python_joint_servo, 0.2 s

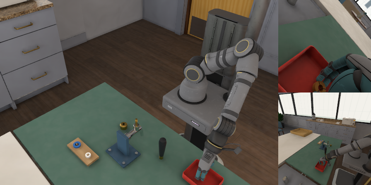R joints 75 -46 119 117 28 16 34, 383 301 26, 0 0 -100, 100 3 0, 16, tips 13 24 104, 20 52 105, 6 53 105. Torso joints 502. Base. Camera 943 516 899, -54 -55 -64, -72 70 0
arm.servo_j([1.306, -0.798, 2.078, 2.048, 0.497, 0.283, 0.586])
arm.gripper.move(0.016)
arm.move_thumb(0.013, 0.024, 0.104)
arm.move_index(0.020, 0.052, 0.105)
arm.move_middle(0.006, 0.053, 0.105)
torso.move(0.502)
base.move(0.000, 0.000, 0.000)

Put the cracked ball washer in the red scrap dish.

arm.servo_j([1.324, -0.812, 2.108, 2.055, 0.511, 0.246, 0.587])
arm.gripper.move(0.001)
arm.move_thumb(0.013, 0.031, 0.102)
arm.move_index(0.020, 0.049, 0.104)
arm.move_middle(0.005, 0.049, 0.103)
